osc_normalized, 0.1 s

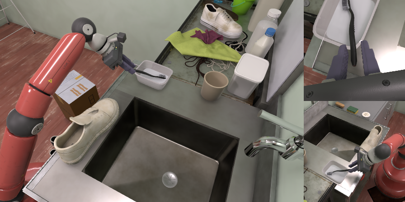R 647 216 73, 63 -18 -75, -28 -96 0, 23. Camera 517 -351 594, 23 58 -78, 94 -33 3

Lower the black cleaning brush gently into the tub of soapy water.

[0.000, 0.000, 0.000, 0.000, 0.000, 0.000, 0.51]
